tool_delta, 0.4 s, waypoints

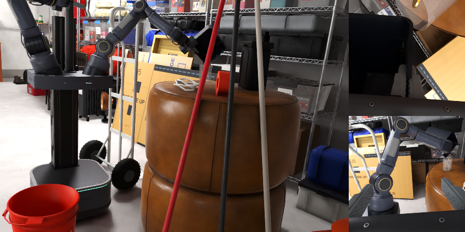R -503 -142 1577, 57 13 81, 82 3 -58, 110. L 148 41 2013, 63 42 66, -69 69 23, 3. Camera 1163, 2 23 97, 100 -8 0

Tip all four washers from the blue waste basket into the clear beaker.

R500500500500500500500 L503499496505493505497
